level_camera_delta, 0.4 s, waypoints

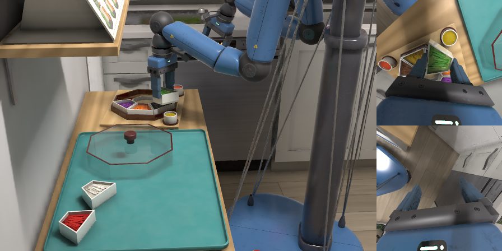R 97 563 1842, -32 93 16, -66 -34 66, 94. L -81 595 1456, 0 100 0, -61 0 -79, 56. Base. Camera 1479, 0 44 90, 100 0 0

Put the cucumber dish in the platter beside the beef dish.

R500500500 L449502628500449500492 B500500500
